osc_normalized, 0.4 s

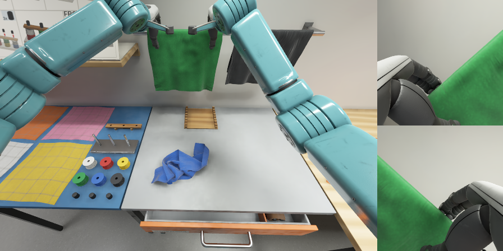R 760 -79 1147, 57 0 -82, 82 -1 57, 46, tips 15 17 124, 21 77 125, 4 77 125. L 762 111 1148, 57 -1 -82, -82 1 -57, 46, tips 15 -16 124, 21 -77 125, 4 -77 125. Base. Head 0 45. Camera 180 0 1291, 71 0 -71, 0 -100 0

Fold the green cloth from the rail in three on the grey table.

[-0.025, -0.003, 0.016, 0.000, 0.000, 0.000, 0.05, 0.000, 0.000, 0.000, 0.000, 0.000, 0.000, 0.000, 0.000, 0.000, -0.023, 0.002, 0.018, 0.000, 0.000, 0.000, 0.05, 0.000, 0.000, 0.000, 0.000, 0.000, 0.000, 0.000, 0.000, 0.000, 0.000, 0.000, 0.000, 0.000, 0.000]
